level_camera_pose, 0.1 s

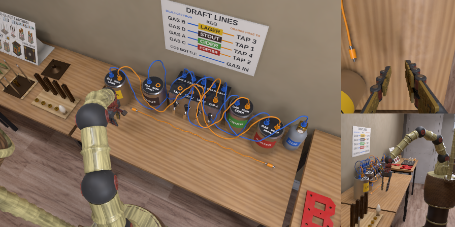R -390 1370 818, -8 99 9, -44 5 -90, 32. Base. Camera 2242, -5 85 53, 100 6 0
R402842455492599509456505410032 B500500500

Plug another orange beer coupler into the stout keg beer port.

R410847470492599510456506410032
